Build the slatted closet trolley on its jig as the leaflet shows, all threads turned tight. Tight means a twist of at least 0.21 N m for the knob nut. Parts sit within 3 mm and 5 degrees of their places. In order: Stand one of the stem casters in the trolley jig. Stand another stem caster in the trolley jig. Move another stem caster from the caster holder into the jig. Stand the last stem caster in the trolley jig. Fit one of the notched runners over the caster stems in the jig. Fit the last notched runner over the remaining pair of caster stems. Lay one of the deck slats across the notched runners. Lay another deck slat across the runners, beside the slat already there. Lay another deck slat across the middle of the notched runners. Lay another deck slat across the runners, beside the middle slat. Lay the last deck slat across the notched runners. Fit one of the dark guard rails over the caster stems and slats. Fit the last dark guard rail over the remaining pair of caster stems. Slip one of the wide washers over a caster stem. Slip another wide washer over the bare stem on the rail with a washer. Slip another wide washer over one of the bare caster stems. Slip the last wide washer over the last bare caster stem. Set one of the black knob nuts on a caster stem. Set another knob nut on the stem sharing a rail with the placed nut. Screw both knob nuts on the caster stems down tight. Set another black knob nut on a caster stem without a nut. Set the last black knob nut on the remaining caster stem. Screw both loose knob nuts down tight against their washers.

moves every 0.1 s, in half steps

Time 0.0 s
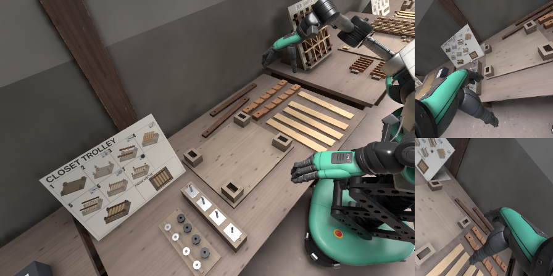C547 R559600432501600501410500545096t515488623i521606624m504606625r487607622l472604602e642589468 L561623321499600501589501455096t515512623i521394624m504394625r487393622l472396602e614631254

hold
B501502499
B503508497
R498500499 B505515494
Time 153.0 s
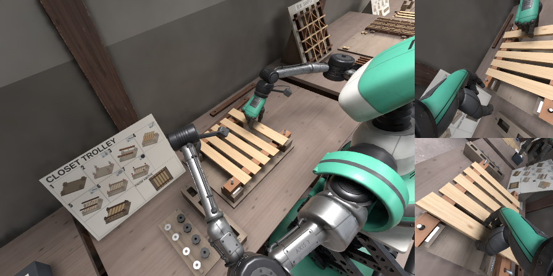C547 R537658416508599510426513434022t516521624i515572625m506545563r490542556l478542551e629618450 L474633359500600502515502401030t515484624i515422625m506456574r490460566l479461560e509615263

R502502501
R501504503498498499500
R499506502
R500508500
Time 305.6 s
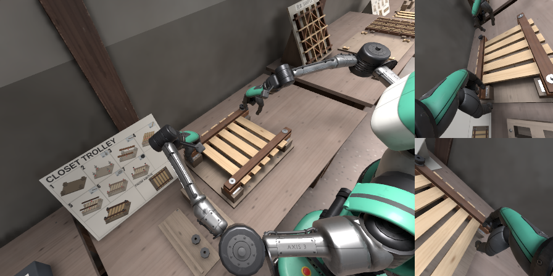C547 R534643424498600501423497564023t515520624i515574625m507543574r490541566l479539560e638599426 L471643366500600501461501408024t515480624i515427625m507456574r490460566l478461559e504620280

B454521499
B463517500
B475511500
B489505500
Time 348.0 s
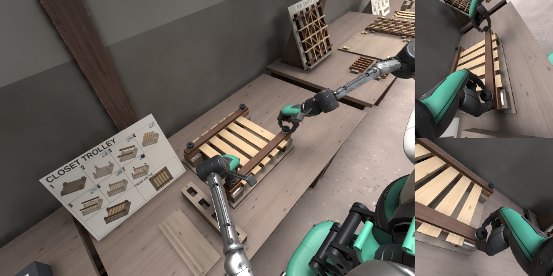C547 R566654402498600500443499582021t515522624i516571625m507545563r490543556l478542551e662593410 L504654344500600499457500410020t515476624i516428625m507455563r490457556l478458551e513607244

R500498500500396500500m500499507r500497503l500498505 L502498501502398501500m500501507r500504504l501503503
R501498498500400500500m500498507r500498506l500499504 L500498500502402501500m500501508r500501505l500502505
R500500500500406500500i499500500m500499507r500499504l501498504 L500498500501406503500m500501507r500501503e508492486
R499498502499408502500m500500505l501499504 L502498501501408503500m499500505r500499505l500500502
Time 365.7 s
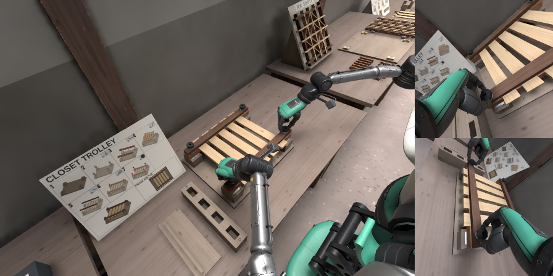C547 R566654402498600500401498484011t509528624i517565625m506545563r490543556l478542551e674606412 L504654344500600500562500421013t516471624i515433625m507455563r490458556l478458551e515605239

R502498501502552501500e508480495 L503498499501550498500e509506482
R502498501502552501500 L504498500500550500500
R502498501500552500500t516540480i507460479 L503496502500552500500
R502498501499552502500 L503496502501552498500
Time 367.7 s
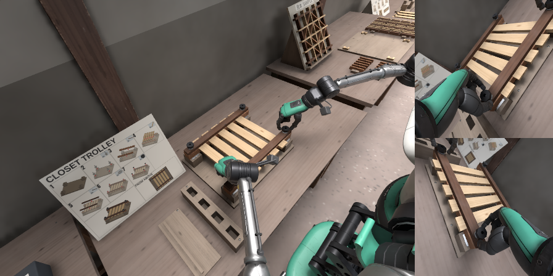C547 R566654402498600500402498518019t510524624i516570626m506545563r490543556l478542551e675604412 L505654344501600500532500405020t518476624i515429626m507455563r490458556l478458551e516607236

Rt504498500i499503499m500500506r500498504l501497505 Lt498503500i501499500m500500506r500501505l501503505
R501500498i499499500m500500506r500498506l501498504 Lt498501500i500501500m500500506r500500503l501502504
Rm500499505l500500503 L499500497m499501505r500500502l500500503
Rt501500500r500499504l500500503 Lm499501504r500500502l500500502
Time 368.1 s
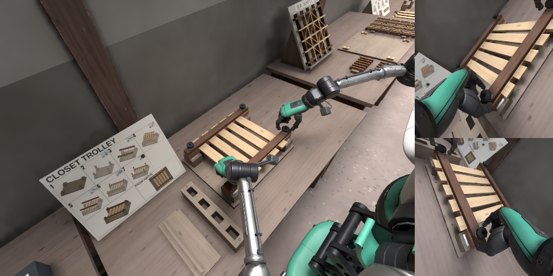C547 R567654402498600500402498518024t514520624i515574625m506544572r490541564l479539557e676604412 L505654344501600500532500405024t515480624i515427626m507456572r490459562l479461557e516607236

Rm500500502r500500502 Lr500500502l500500502
Lm500500501r500500502
Rr500500501 Lr500500502
L502500501502492501500t500495500i500506500m500500501r500500502
L501500503501480503500
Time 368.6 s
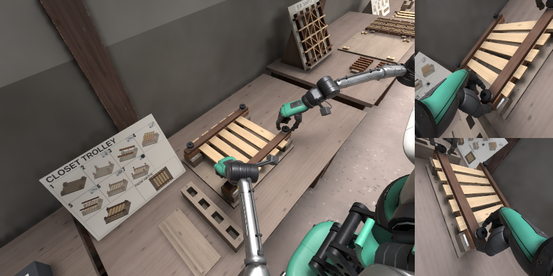C547 R567654402498600500402498518023t515520624i515574626m507544574r490540566l478539559e675604412 L504654344501600500534500406023t515480624i515427626m506457574r490459565l478461559e516607236

L500500500501480503500t500495500i500506500
L500498500500488500500t500496500i500507500
Lt500496500i500502500
L500500500500500500500t500496500
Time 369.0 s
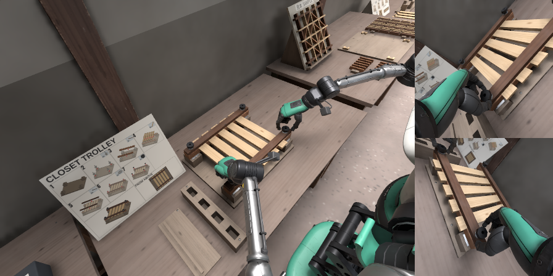C547 R567654402498600500402498518023t515520624i515574626m507544574r490540566l479539559e676604412 L504654344500600500543500410015t515474624i515432626m506457574r490459566l478461559e516607237

Lt500493498i501511497
L501500498500506500500t502478493i504527491m500500497r500500498l501500498
L500500500500514500500t504464484i508540481r500500497
L500498500500526500500t505460481i509543477m500500497l501500497
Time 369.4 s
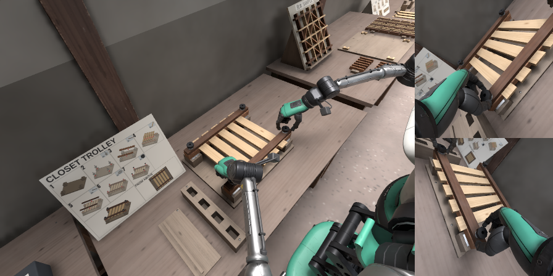C547 R567654402498600500402498518023t515520624i515574626m507544574r490540566l479539559e675604412 L504654344500600501540501408013t516473624i515434626m506457573r490459565l479461558e516607236

L501498498500538500500t504459480m500500497r500500497
L503498499500546500500t502460481m500500497r500500497l501500498
L503498499500548500500t500461481m500500497l500500498e497498505
L503498502501548498500m500500497r500500497l500500498
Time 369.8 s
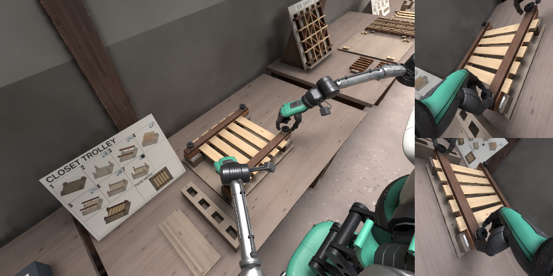C547 R566654402498600500402498518023t515520624i515574626m507544574r490540566l479539559e675604412 L504654344499600500509500400011t523471624i515434626m506456569r490460561l479461555e516608236

L504498500501550498500t495462482i509543477m500500497l500500498
L506498501500544500500
L506498501498530499500t493462482m500500497r500499498l500499498
L507498500498522499500
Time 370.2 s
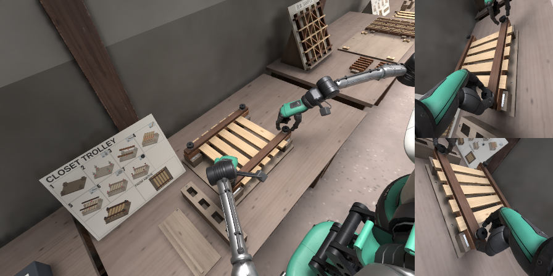C547 R566654402498600500402498518023t515520624i515574626m507544574r490540566l479539559e675604412 L504654344499600501483501402011t524471624i515434626m506456566r491460559l479461553e515608239

L503498499500496500500
Lt491462481i509543476m500499498r499499498l500499499
hold
hold
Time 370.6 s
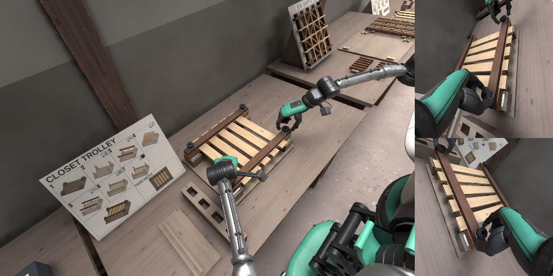C547 R567654402498600500402498518023t515520624i515574626m507544574r490540566l479539559e676604412 L504654344500600501484501401011t523471624i515434626m506455562r490458556l478459551e515608239

L502498501500502500500
L502498501500500500500t494472489i506533486r500499500
L504498500500492500500t497492498i502510498
L507496500498482499500t500501500i500499500r500501500
L507496500498478499500t500501500i500498500r500501500
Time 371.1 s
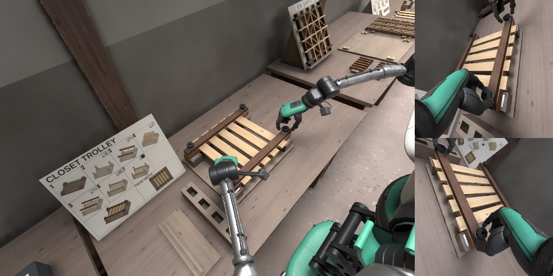C547 R566654402498600500402498518023t515520624i515574626m507544574r490540566l479539559e676604412 L504654344499600501488501401013t522472624i515434626m506455562r490458556l478459551e515608238

L504498500500480500500t501501500i500498500
L501498498500488500500t501501500i500498500
Lt499505500i500495500m500501503r500500502l500501501
L500500500t495506500i500495500m500501506r500501504l500501503
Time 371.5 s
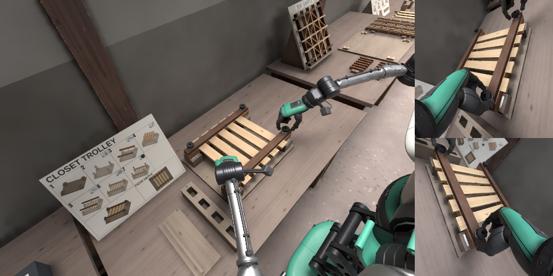C547 R567654402498600500402498518023t515520624i515574626m507544574r490540566l479539559e676604412 L505654344500600501500501400017t523474624i515431626m506455562r490459556l478459551e515608237

Lt494505500
Lt495502500m500500506r500501506l501501506
Lt497499500i501501499m500500506
R500486500t500494500i500506500 L500486500t498504500i500496499m500500502r500500504
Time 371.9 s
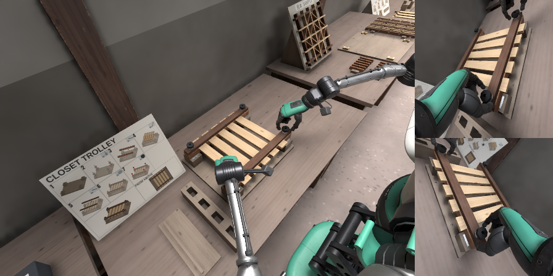C547 R567654402498600500402498518023t515520624i515574626m507544574r490540566l479539559e676604412 L505654344500600500500500400023t517480624i515426626m506457571r490460563l479461557e515608237

R502466501t500488500i500512500 L498464499t498510500i500490500m500500502r500500502l500500502
R516448512t500485500i500515500 L490442486500496500500t499516500i500485500m500500502r500500502
R539438529 L476428466500494500500i500488500l500500501
R564440549 L459422444500490500500
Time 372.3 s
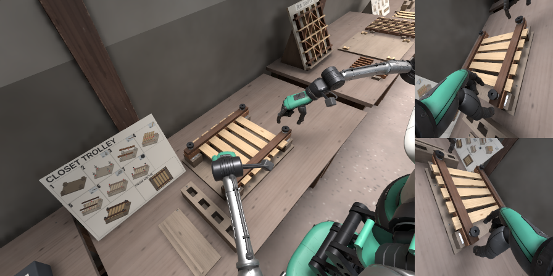C547 R569646404498600500402497518042t515508624i515586626m506544574r490540566l479539559e680603411 L503645342500600501501501400040t515491624i515415626m506457573r490460565l479461559e516607235

R580448564 L447422427500488500500
R591456573 L444432423500488500500
R595458575499502497500e567512468 L447442430500488500500
R595460575 L456456442499490502500
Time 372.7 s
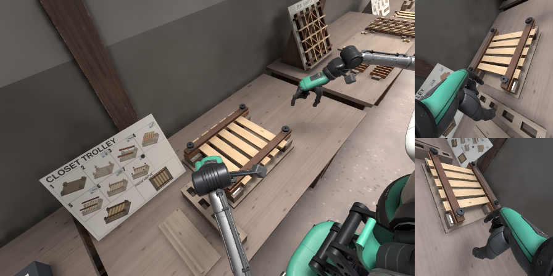C547 R589634420497600501402497519047t515504624i515589626m506544574r490540566l479539559e695606406 L491629326500600502511502401047t515495624i515411625m506457574r490460566l479461559e520609227

R593460574 L467472458497492501500
R589464569501500498500 L480486476
R579468563 L492494490
R563478551 L499498497500500500500
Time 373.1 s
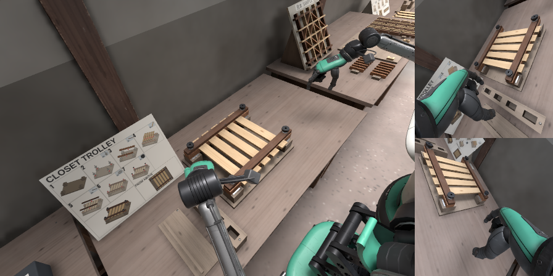C547 R607627435497600501402497519047t515504624i515589626m506544574r490540566l479539559e704609401 L486625319500600501514501401047t515495624i515411625m506457574r490460566l479461559e521609226

R545486537
R527494521 L500500500
hold
hold
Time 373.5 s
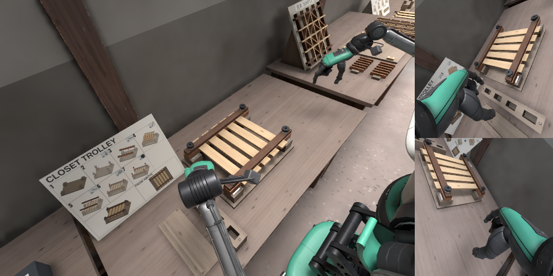C547 R614625440498600501402498519047t515504624i515589626m506544574r490540566l479539559e706610400 L487625319500600501514501401047t515495624i515411625m506457574r490460566l479461559e521609225

hold
R500498500
hold
hold
L502498501
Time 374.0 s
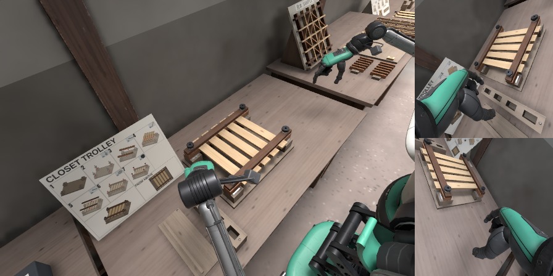C547 R614625440498600501402498519047t515504624i515589626m506544574r490540566l479539559e706610400 L486625319500600501514501401047t515495624i515411625m506457574r490460566l479461559e521609225

hold
hold
L500500500
hold
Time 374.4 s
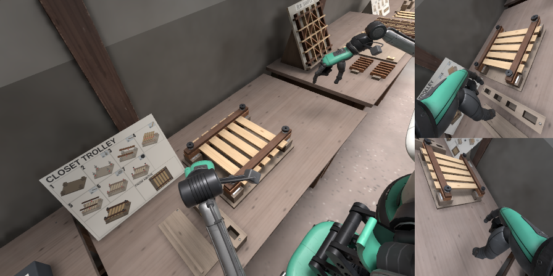C547 R614625440498600501402498519047t515504624i515589626m506544574r490540566l479539559e706610400 L487625320500600501514501401047t515495624i515411625m506457574r490460566l479461559e521609226

hold
hold
hold
hold
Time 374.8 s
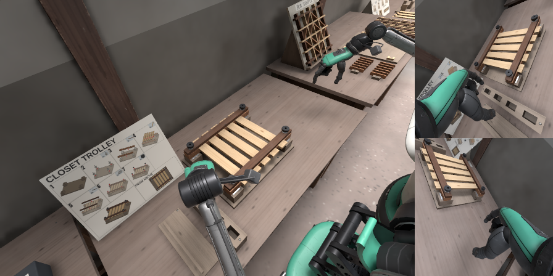C547 R614625440498600501402498519047t515504624i515589626m506544574r490540566l479539559e706610400 L487625320500600501514501401047t515495624i515411625m506457574r490460566l479461559e521609226

done
